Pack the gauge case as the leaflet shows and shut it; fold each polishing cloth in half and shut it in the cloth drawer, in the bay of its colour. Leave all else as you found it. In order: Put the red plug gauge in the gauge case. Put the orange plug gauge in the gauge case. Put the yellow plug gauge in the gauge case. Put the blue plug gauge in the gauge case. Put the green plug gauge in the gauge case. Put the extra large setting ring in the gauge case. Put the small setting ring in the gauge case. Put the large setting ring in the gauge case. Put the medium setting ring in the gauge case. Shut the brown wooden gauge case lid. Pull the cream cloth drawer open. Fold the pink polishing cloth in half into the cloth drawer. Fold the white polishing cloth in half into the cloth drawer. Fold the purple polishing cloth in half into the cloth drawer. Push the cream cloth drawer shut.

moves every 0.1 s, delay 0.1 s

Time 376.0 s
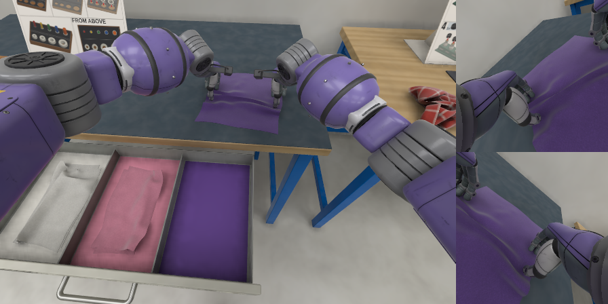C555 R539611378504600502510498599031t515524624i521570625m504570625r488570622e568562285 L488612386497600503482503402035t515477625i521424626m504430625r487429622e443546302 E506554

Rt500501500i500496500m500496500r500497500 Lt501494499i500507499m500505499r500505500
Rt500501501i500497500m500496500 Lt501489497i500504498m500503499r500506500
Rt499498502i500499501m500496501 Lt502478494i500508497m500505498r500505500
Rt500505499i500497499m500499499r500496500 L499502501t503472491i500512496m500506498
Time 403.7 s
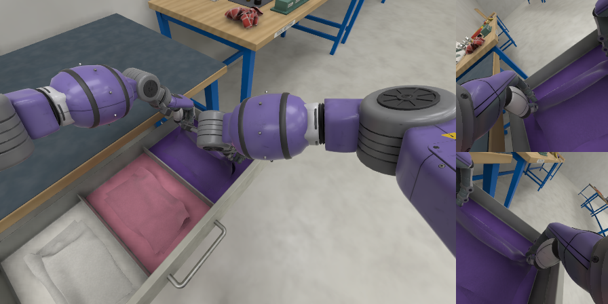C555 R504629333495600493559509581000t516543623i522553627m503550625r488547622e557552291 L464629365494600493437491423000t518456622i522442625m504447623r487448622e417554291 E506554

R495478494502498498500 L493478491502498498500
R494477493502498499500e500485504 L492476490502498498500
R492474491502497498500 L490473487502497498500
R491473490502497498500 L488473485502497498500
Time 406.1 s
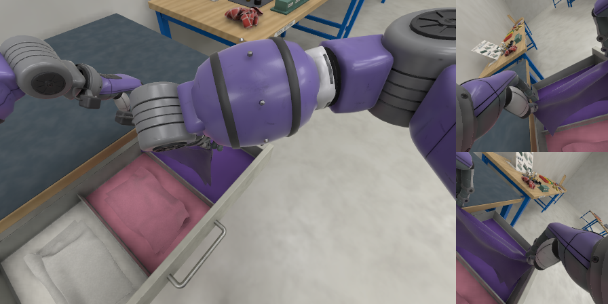C555 R490594318502600504541495591000t516543623i522553626m503550625r488547622e553533295 L445594340502600504453505412000t518456622i522442625m504447623r487448622e384535261 E506554

hold
hold
hold
hold
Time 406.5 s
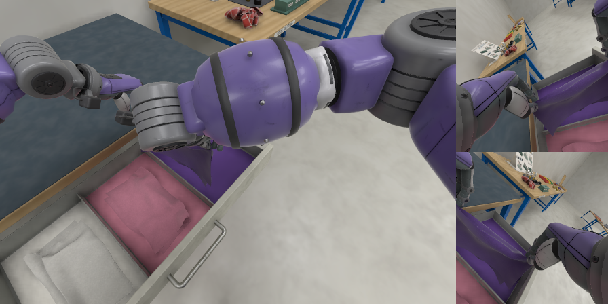C555 R490594318502600504541495591000t516543623i522553626m503550625r488547622e553533295 L445594340502600504453505412000t518456622i522442625m504447623r487448622e384535261 E506554

hold
hold
hold
R500505500 L500505500
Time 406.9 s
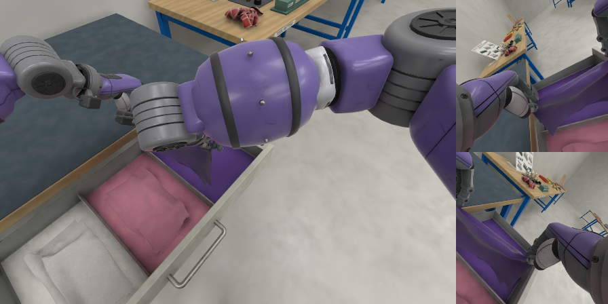C555 R490594318502600504541495591000t516543623i522553626m503550625r488547622e553533295 L445594340502600504453505412000t518456622i522442625m504447623r487448622e384535261 E506554

R501511500500501500500 L500511501500501500500
R501516500500502500500 L501516502499502500500
R501518499499502501500e498507500 L501518503
R501518500e499506500 L501518502499501501500
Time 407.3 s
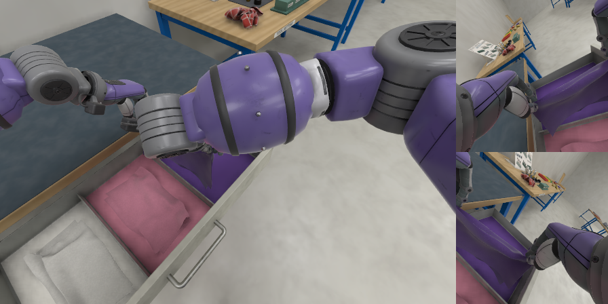C555 R490599318502600504543496590000t516543623i522553626m503550625r488547622e552535295 L446599341502600504452504413000t518456622i522442625m504447623r487448622e384537262 E506554

R501516501498500501500 L501517502498500501500
R501515502498500501500 L500516502498500501500
R501516502498500501500 L501516501498500501500
R502516502498499501500 L501515501498499501500
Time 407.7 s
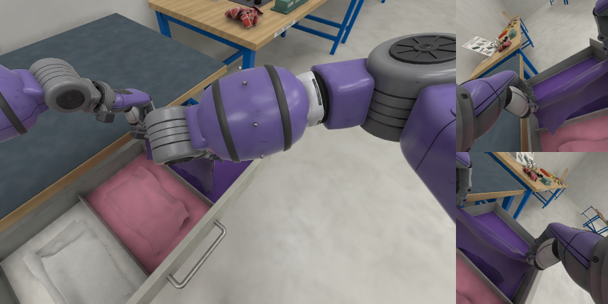C555 R491606318500600501544499590000t516544623i522553626m503550625r488547622e552538295 L446606341501600501451501413000t518456622i522442625m504447623r487448622e386539265 E506554

R502516502498499502500 L501515500498499502500
R502515504498499501500 L501515501498499502500e505502507
R502514505498499501500 L502513502498498501500
R503513505498498501500 L503512503498498501500
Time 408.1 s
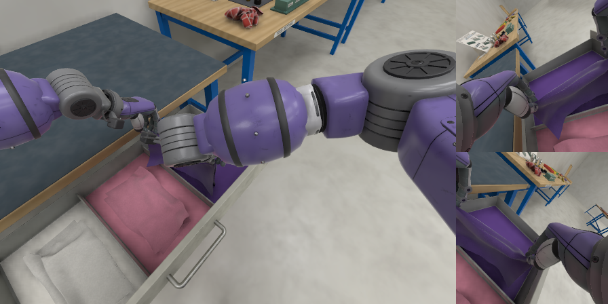C555 R492613319499600498542503591000t516544623i522553626m503550625r488547622e554542294 L446612342499600498453497412000t518456622i522442625m504447623r487448622e388541267 E506554

R505513505498498501500 L503514502498498501500
R505512506498498502500 L503512504498498501500
R505511507 L504511505498499501500
R505510507499500501500 L505511506
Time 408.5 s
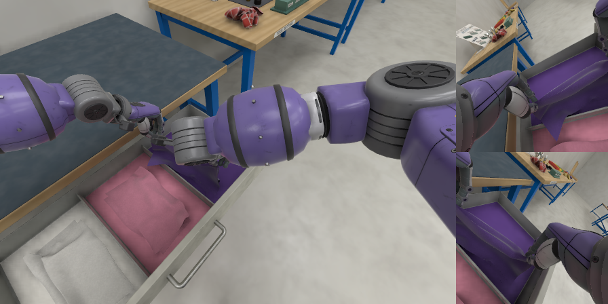C555 R493618322497600494540506592000t516544623i522553626m503550625r488547622e556545293 L448618343497600494455494411000t518456622i522442625m504447623r487448622e391544271 E506554

R504509506499501500500 L506510507499501501500
R505509505499502500500e500501500 L506509508499502501500
R505509504499503501500 L507508510500503500500
R506508505500504501500 L508508511500504500500
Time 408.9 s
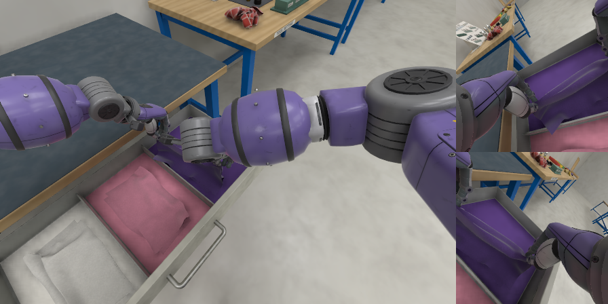C555 R495622324496600493541508591000t516544623i522553626m503550625r488547622e557546293 L450622346496600493454492412000t518456622i522442625m504447623r487448622e394546275 E506554

R506509505500504500500 L508509511499504500500
R506511506499504500500 L510511512500503500500
R506512507499504500500 L511513513500504501500
R507513508500504500500 L512514514500504501500
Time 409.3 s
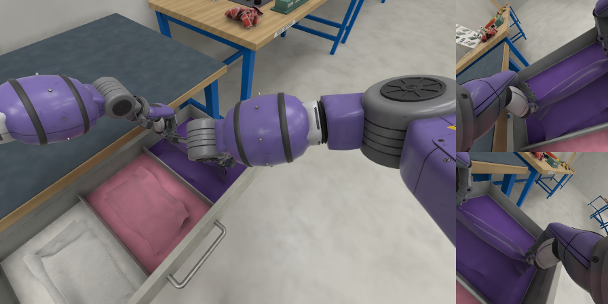C555 R498626326495600492547509588000t516544623i522553627m503550625r488547622e557549292 L454627351496600492449491415000t518456622i522442625m504447623r487448622e400549279 E506554

R507514509500504501500 L512513515500504500500
R508514509499504501500 L512512515499504500500
R508512508499504500500 L511512514499504501500
R507510507500504500500 L510510513500504501500
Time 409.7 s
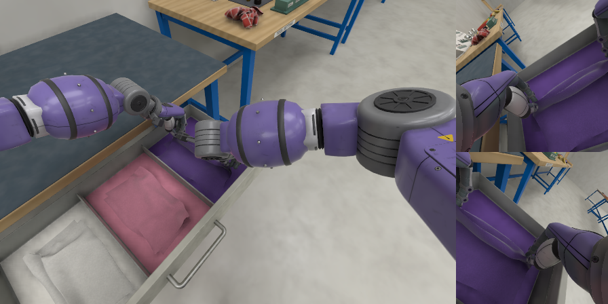C555 R501632330494599491552510585000t516544623i522553627m503550625r488547622e557552291 L459632358494599491443489418000t518456622i522442625m504447623r487448622e408553285 E506554

R506509506500504501500 L509508512500504500500
R506508506499503501500 L509508512500503500500
R507507507499503501500 L508508511499503501500
R506506507499503501500 L508508512499503501500
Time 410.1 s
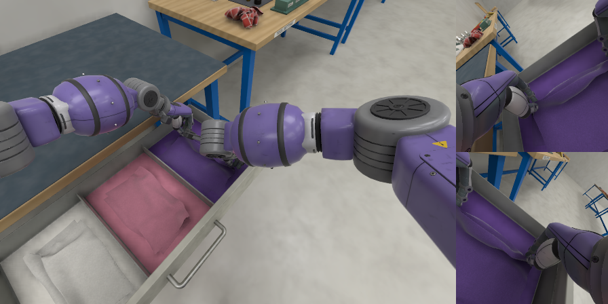C555 R504636333493599491556512582000t516544623i522553627m503550625r488547622e557555290 L463636363493599491439489421000t518456622i522442625m504447623r487448622e417556289 E506554

R505506506499503500500e497500500 L509507511500503501500
R505505506499503500500 L509506510500503501500
R504504506500502501500 L507504509499502501500
R502503503500501501500 L505502505
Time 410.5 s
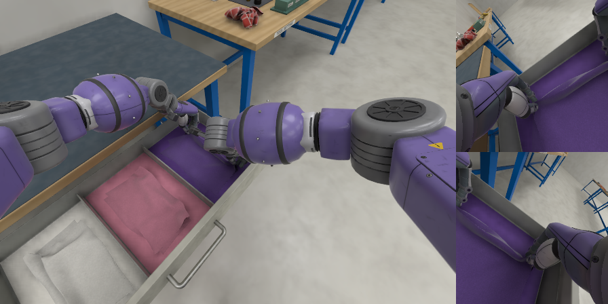C555 R506639336492599490560513579000t516544623i522553627m503550625r488547622e556556290 L467639368492599490436487424000t518456622i522442625m504447623r487448622e426559293 E506554

R501501501
hold
hold
hold
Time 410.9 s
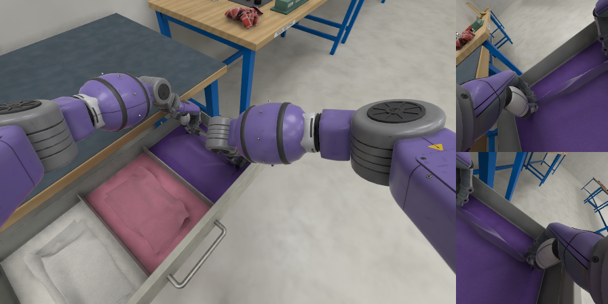C555 R506639336491599490560514579000t516544623i522553627m503550625r488547622e557556290 L467639368491599489436486425000t518456622i522442625m504447623r487448622e429559294 E506554

L500500502502500499500t500485493i498512495m500501499r500498500
L500500502503500498500t498500499i499501499m500492502r500491500
L501500502504501497500t497518502i499488500m500482502r500480501
L501499502504501497500t498524502i500484500m500482502r500484500
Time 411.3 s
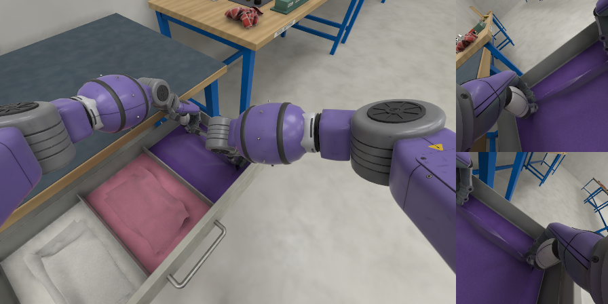C555 R506639336491599490560514579000t516544623i522553627m503550625r488547622e557556290 L467639369493599492435490424001t517457622i521441625m504442624r487443622e428560293 E506554

L502498502504500496500t498523502i500485501m500487501
L501498501504500496500t499512500i500493500m500494500r500494499e493499498
L501499501504500497500t500504500
L501499501503500498500
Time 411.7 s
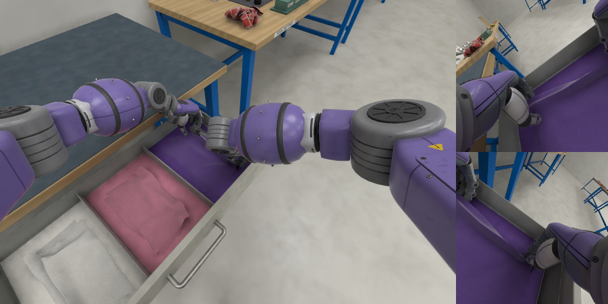C555 R506639336491599490560514579000t516544623i522553627m503550625r488547622e557556290 L468638370498600499434498424040t515481624i521425625m504426625r487427622e426560292 E506554

R500500500 L501500500
hold
hold
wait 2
L500494500500500499500t500494500i500504500m500505500r500505500
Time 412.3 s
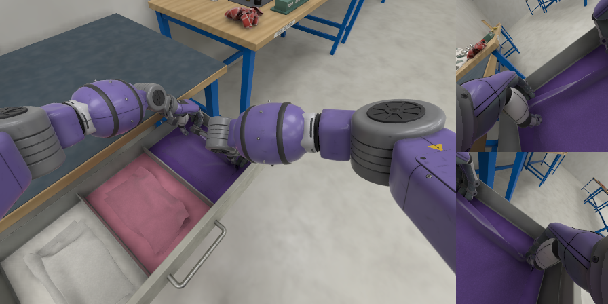C555 R506639336491599490560514579000t516544623i522553627m503550625r488547622e556556290 L469638370499600500435500424041t515481624i521425625m504426625r487425622e425560291 E506554

L501488501
L501487501i500504500m500505500r500505500
L501490500t500496500i500504500m500504500r500504500
L500493499t500497500i500504500m500503500
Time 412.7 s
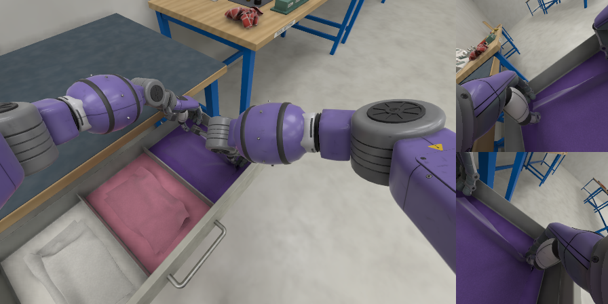C555 R506639336491599490560514579000t516544623i522553627m503550625r488547622e557556290 L469634371500600500434501424030t515476624i521430625m504431625r487431622e423559292 E506554

L499495498t500501500i500499500m499500500r500503500
L499497496t500494499i500502500m500502500r500501500
L499499495t500499500i500501500m500501500
L499503496t500496499
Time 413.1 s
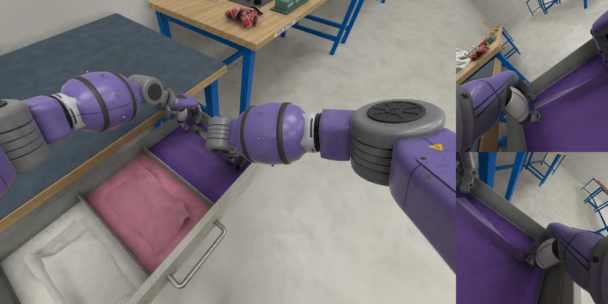C555 R506639336491599490560514579000t516544623i522553627m503550625r488547622e557556290 L469632369500600500434501424024t515472624i521432625m504433625r487434622e421557291 E506554

L498508497t501491498i500505499m500503499
L499509498t500501500i500501500m500499500
L500508499m500499500
L500508500i500498501
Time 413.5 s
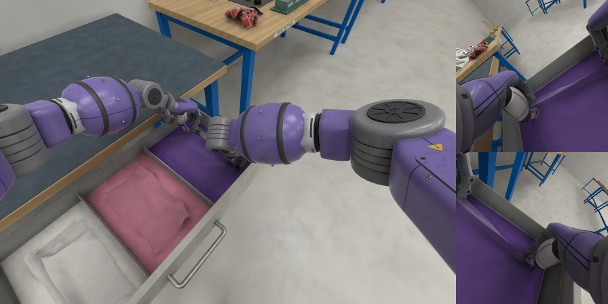C555 R506639336491599490560514579000t516544623i522553627m503550625r488547622e557556290 L468635368500600500435500424018t516468623i521435625m504434625r487434622e420558290 E506554

L500508501
L500508500
L500507500
L500506501
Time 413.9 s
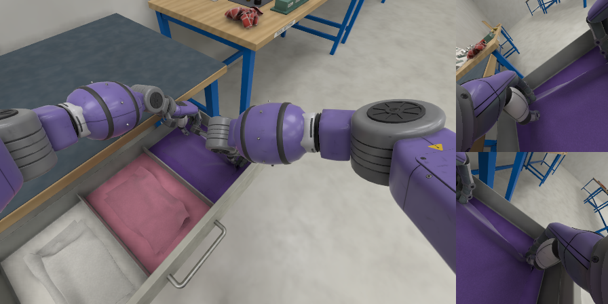C555 R506639336491599490560514579000t516544623i522553627m503550625r488547622e556556290 L468639368500600500435500424024t515472624i521434626m504433625r487434622e422560290 E506554

L500505501
hold
hold
hold
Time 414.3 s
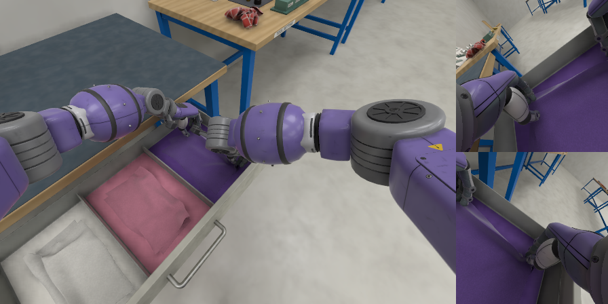C555 R506639336491599490560514579000t516544623i522553627m503550625r488547622e556556290 L468640368500600500435500424024t515472624i521434626m504433625r487434622e423562290 E506554

L501498500501499500500t500506501i500495500m500495501r500494500
L501496500503499500500
L502495501503500500500t500505500m500496500
L503497503502500500500
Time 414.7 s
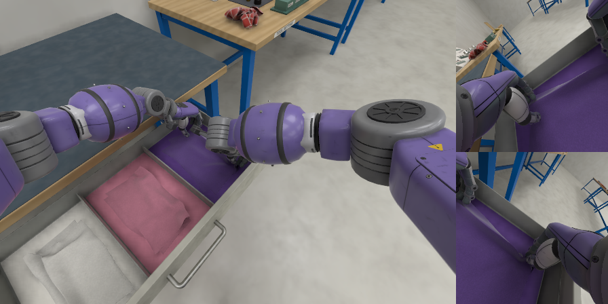C555 R506639336491599490560514579000t516544623i522553627m503550625r488547622e556556290 L469639369500600503435502424033t515477625i521429626m504429626r487428622e422561290 E506554

L504499504
L505501504
L503502503
L502503501
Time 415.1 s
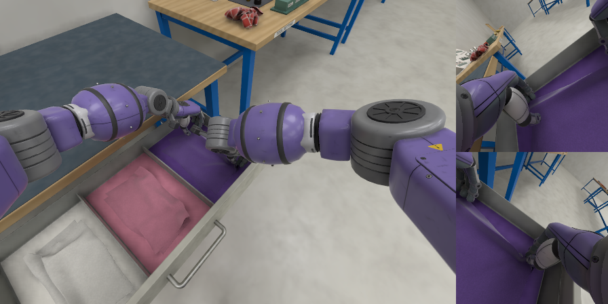C555 R506639336491599490560514579000t516544623i522553627m503550625r488547622e556556290 L470639370500600504435503424034t515478624i521429626m504428625r487428622e423561290 E506554

L500505500
L500507500
Lm500499500
hold
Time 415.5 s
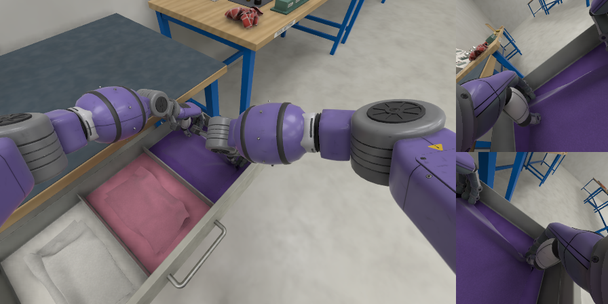C555 R506639336491599490560514579000t516544623i522553627m503550625r488547622e557556290 L470641370500600504435503424034t515478624i521429626m504429625r487428622e425562290 E506554

L500500500
Lm500498500
hold
L500501500
L500503501
L501504501
L501503500
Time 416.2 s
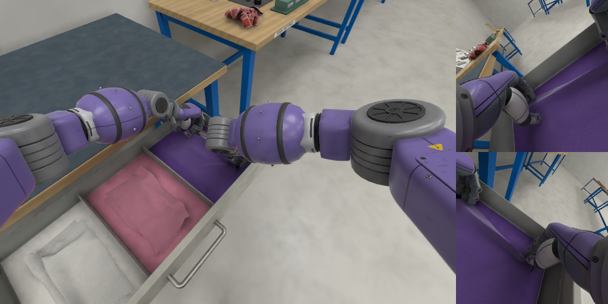C555 R506639336491599490560514579000t516544623i522553627m503550625r488547622e557556290 L470642370500600504435504424034t515478624i521429626m504428625r487428622e425563290 E506554

L501503500
hold
Lm500498501
Lm500497501
Lt500500501
hold
L501504500m500498500
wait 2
Lt500496500i500503500m500502500r500503500
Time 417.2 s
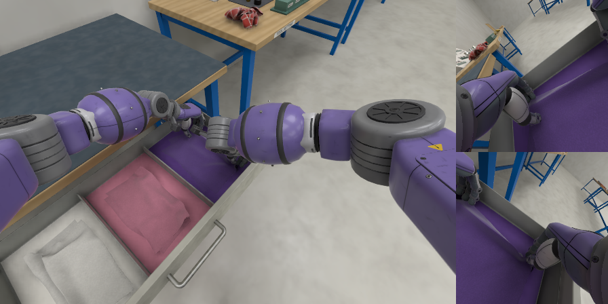C555 R506639337491599490560513579000t516544623i522553627m503550625r488547622e557556290 L470642371500600504435503424035t515478625i521429626m504429626r487428622e426563291 E506554

L501503500t500494500i500506500m500505500r500505500
Lt500494500m500506500r500505500
L500503499t501494500i500506500m500506500r500505500
Lt501498499i500502499m500501499r500506500
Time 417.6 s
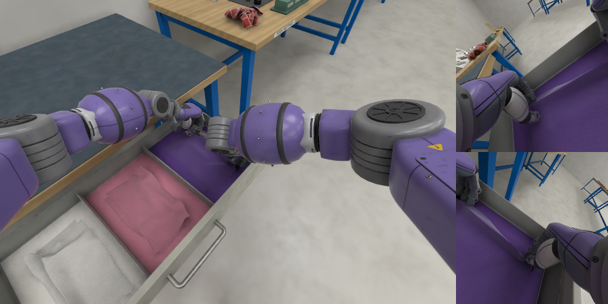C555 R506639336491599490560514579000t516544623i522553627m503550625r488547622e556556290 L471642371500600504435503424024t514474625i521434626m504434626r487433622e426563291 E506554

Lt502487497i500508498m500504499r500507500
Lt503477492i499512496m500506497r500506500
Lt503475491i499514495m500508497
Lt501485494i500508497m500505498r500502500
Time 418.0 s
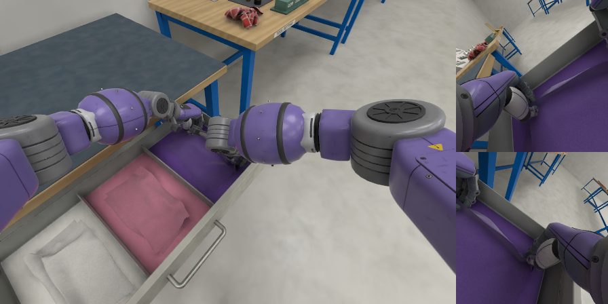C555 R506639336491599490560514579000t516544623i522553627m503550625r488547622e556556290 L471642370500600504435503424003t516459621i521442624m504439624r487440622e426563290 E506554

Lt501492497i500506498r500502500
Lt500495499i500505499m500502500
Lr500502500
L500502500i500506499m500503500
L500503500t500495499i500505499r500502500
Lt500497499i500504499
